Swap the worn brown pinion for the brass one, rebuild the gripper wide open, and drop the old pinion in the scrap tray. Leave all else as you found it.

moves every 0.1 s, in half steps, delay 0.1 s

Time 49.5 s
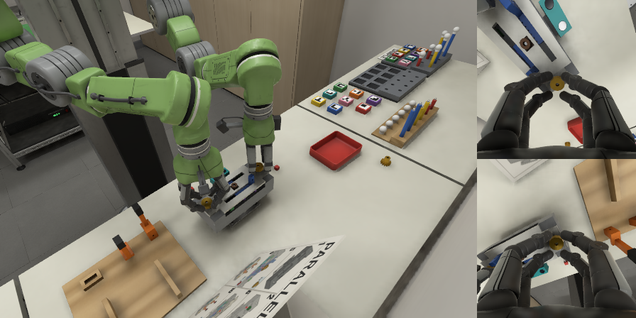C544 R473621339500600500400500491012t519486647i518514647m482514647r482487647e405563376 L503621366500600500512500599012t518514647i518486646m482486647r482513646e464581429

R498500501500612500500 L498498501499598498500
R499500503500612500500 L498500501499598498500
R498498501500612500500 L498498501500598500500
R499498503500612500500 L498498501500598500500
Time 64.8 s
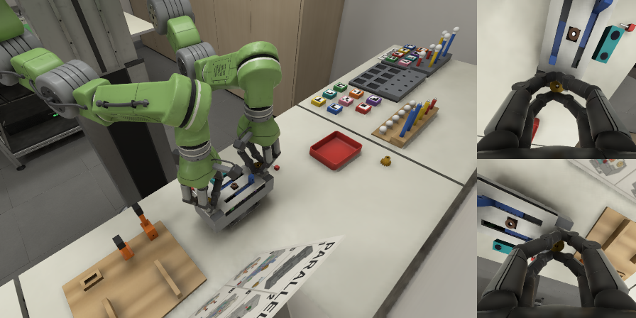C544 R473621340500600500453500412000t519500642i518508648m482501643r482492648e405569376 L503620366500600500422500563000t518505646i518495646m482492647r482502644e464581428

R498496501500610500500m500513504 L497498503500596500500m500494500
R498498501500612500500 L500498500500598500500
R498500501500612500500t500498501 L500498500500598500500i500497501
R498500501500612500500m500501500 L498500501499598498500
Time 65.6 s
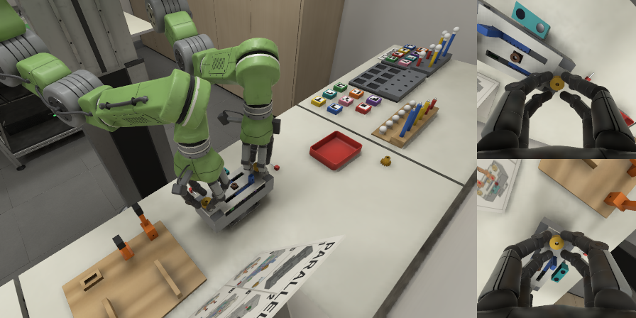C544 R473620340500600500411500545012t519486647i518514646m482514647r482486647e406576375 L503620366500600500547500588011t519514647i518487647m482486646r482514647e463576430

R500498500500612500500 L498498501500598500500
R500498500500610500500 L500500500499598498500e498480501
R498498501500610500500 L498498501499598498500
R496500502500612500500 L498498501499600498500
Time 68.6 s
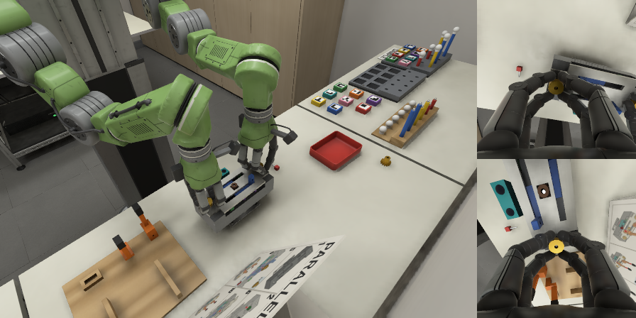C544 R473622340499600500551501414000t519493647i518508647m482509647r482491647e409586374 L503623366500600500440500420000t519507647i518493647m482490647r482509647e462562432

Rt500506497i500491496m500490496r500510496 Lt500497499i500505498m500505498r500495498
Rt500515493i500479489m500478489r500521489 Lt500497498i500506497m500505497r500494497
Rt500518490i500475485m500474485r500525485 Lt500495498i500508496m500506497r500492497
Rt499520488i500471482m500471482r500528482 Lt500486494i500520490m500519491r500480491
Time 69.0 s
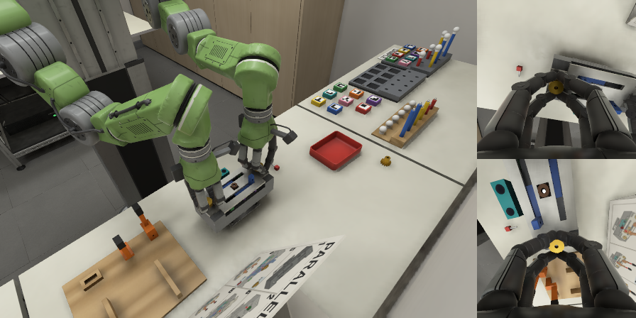C544 R473622340499600500551501414000t519495646i518506646m482505646r482495646e409586374 L503623366500600500440500420000t519506647i518494647m482493646r482507646e462562432

R499498503t499520487i500470480m500468479r500532478 Lt500478488i500532480m500530482r500469482
Rr500532479 Lt500471481i500541469m500539471r500461471
R499498503499494498500m500471481r500530480 L501498502500494500500t500469478i500544464m500542467r500459467
R499498503499456498500t500523485i500466476m500467477r500534476 L500496500500460500500
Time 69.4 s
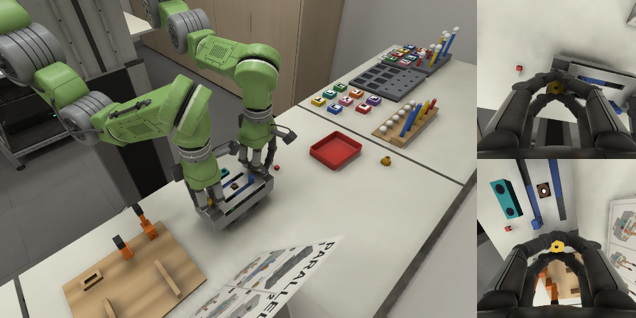C544 R473622340500600500551501414000t519497645i518504645m482503645r482496646e409586374 L503623366500600500441500420000t519504646i518495647m482494646r482504646e462562432

R499498503500412500500t500526482i500463471m500464472r500538471 L500496500500420500500
R499498503500390500500t500529479i500459467m500461468r500540467 L500496500500400500500
R499498503500384500500 L500498500500394500500
R499498503500384500500t499527481 L500498500500394500500
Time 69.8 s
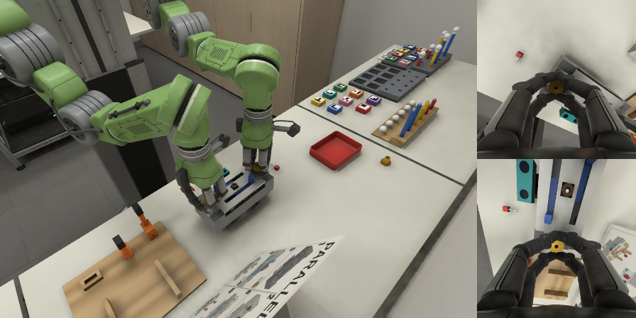C544 R473622340500600500591500458000t519498645i518504645m482503645r482496646e408586374 L503623366500600500491500400000t519504646i518495647m482494646r482504646e462565431

R499498503500384500500 L498496501500396500500
R499498503500384500500 L499496503500396500500
R499498503500384500500t499528480 L498498501500394500500
R499498503500384500500 L498498501500394500500
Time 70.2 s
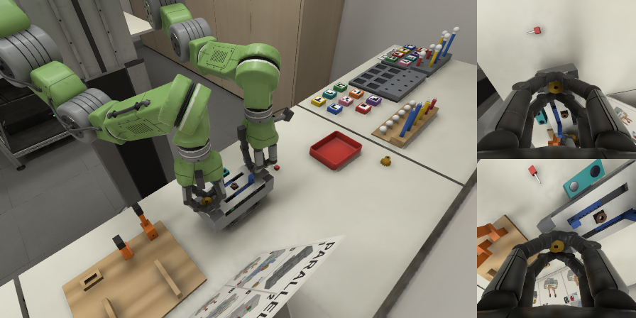C544 R473622340500600500593500537000t519498645i518505646m482503645r482495646e408584374 L503623366500600500561500420000t519504646i518495647m482494646r482504646e462569431

R498498501500384500500 L498498501500396500500
R498500501500384500500t499526481 L498498501500396500500
R498500501500386500500e502494499 L498498501500396500500e503508497
R498500501500386500500 L498498501500396500500
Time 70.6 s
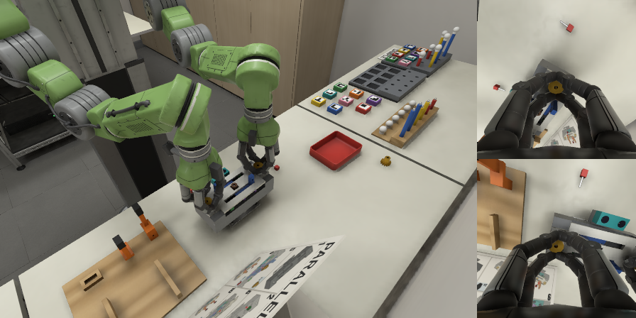C544 R473622340500600500536500593000t519499644i518506647m482503645r482494646e408582374 L503623366500600500598500482000t519504646i518495647m482494646r482504646e462572431

R498500501500384500500i500458465 L498498501500396500500
R498498501500384500500 L498498501500396500500
R498498501499384498500 L500498500500396500500
R498500501499384498500 L499498498498396501500
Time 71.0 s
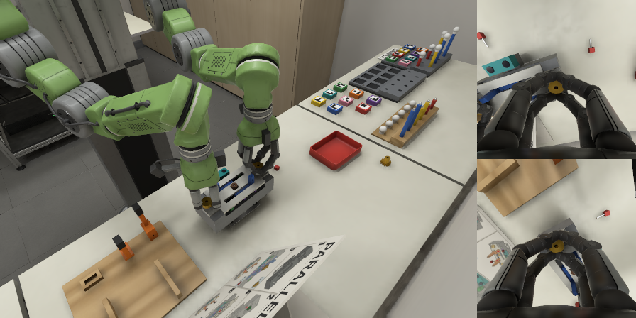C544 R473622340499600500457499590000t519501643i518506647m482503645r482494646e407580375 L503623367500600500585500553000t519504646i518495647m482494646r482504646e462575430

R498498501500386500500t499523484 L500498500498394501500
R499498503500386500500 L500498500500394500500
R498500501500384500500 L500498500501396502500
R498500501500384500500t499522485 L498498501500396500500m500540468
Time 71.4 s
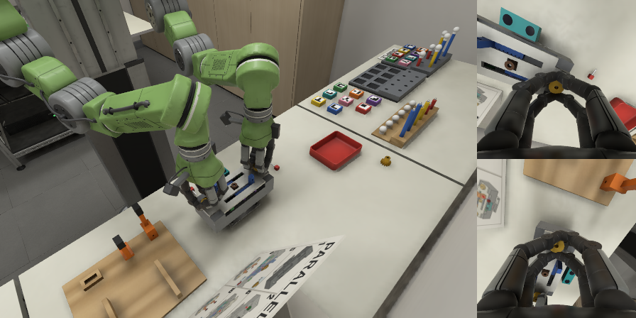C544 R473622340500600500405500530000t520503642i518508647m482503645r482494646e407578375 L503623366500600500526500597000t519504646i518495647m482496645r482502645e463578430

R498500501500386500500 L500498500500396500500
R498498501500386500500i500455464 L500498500500396500500r500462469
R498498501502384499500 L500498500500396500500
R498500501502384499500i500454463 L498498501500394500500
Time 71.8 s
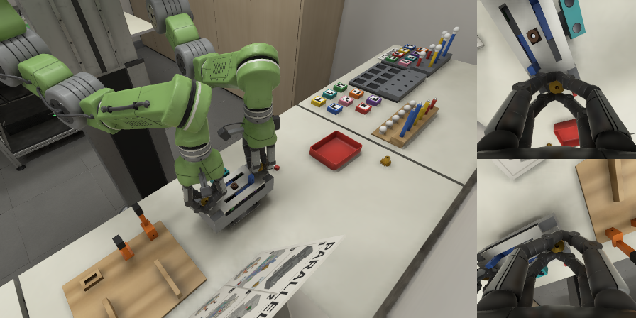C544 R473622340499600500413499451000t520503642i518509648m482503645r482494646e406575375 L503622366500600500454500589000t519504646i518495647m482495646r482502645e463581429

R500500500499392498500 L498498501498402501500e503508497
R498500501499430498500 L498498501498436501500
R498498501500472500500 Lm500541467
Rt499519487i500457467m500463472r500540470 L499498498500496500500t499472481i500541468m500538471r500465473
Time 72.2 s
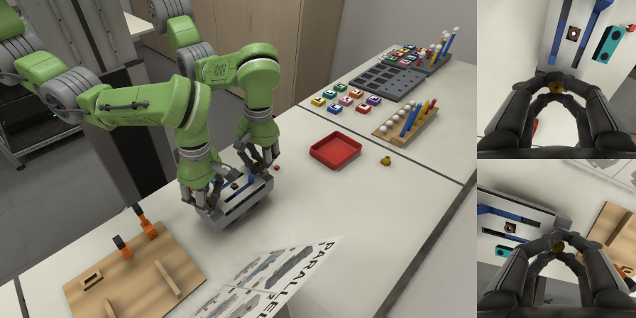C544 R472622340500600500457500410000t520503642i518509648m482503645r482494646e405572376 L503622367500600499414500551000t519504646i518495647m482495646r482501644e463583429

Rt499514492i500463475m500470480r500533478 Lt499478486i500534477m500531479r500472481
Ri500464476m500471481r500532479 Lt499475484i500537473m500535475r500469477
R500498500500504500500t499513492 L498498501500504500500t500474483i500538472m500536473r500468476
R500490500499516498500t499507496i500473483m500479487r500524485 L498490501500516500500t500482489i500529481m500528482r500476485
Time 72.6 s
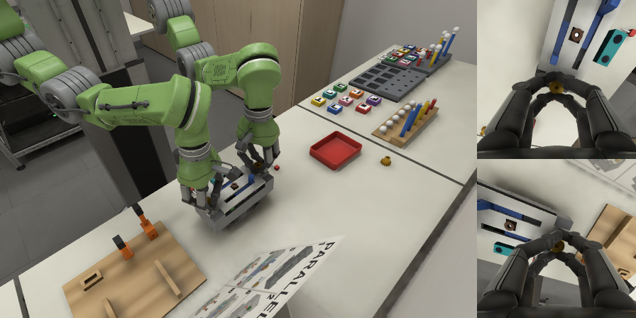C544 R472622340500600500457500410000t520503642i518509648m482503645r482494647e406572375 L503622366500600500414500551000t519504646i518495647m482494647r482502644e464582429

R500482500499532498500t499494502i500490493m500496497r500507495 L500482500500536500500t500497497i500509494m500509494r500496497
R500482500499558498500t499485504i500503498m500509501r500494500 L500482500499568498500t499508500i500493499m500495499r500510501
R498490501500580500500t499485504i500505498m500510501r500492500 L498490501499598498500t499509501i500491501m500493500r500511502
R496498502500592500500i500505500 L497498503502614499500t500507501i500492501
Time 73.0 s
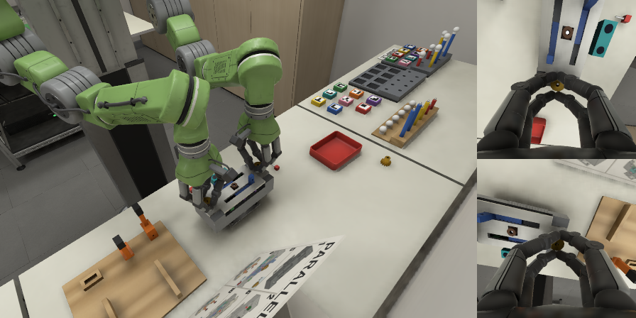C544 R473620340500600500432500426001t519492645i518509646m482508645r482492646e406573375 L503620366500600499436501577000t518509646i518492645m482491646r482507645e463580429

R498498501500594500500m500504501 L497500503502616499500
R499500503500594500500 L498500501500616500500
R499500503500594500500 L498498501500616500500
R498498501500594500500 L499498503500616500500
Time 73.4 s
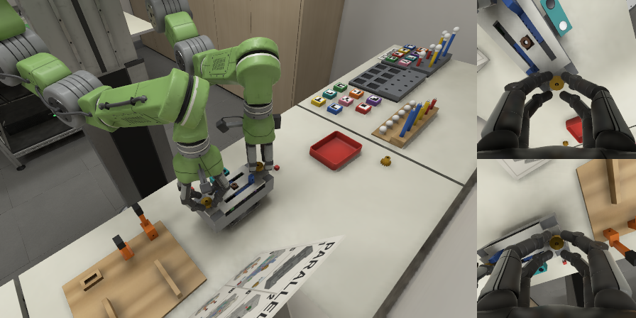C544 R473620340500600500401500484012t519486646i518514647m482514647r482486646e406576375 L503620366500600500513500599012t519514647i518486647m482486647r482514647e463577429

R498498501500594500500 L499498503500616500500
R498498501500592500500 L498500501500616500500
R498498501500592500500 L498498501499616498500
R498498501500592500500 L496500502499616498500
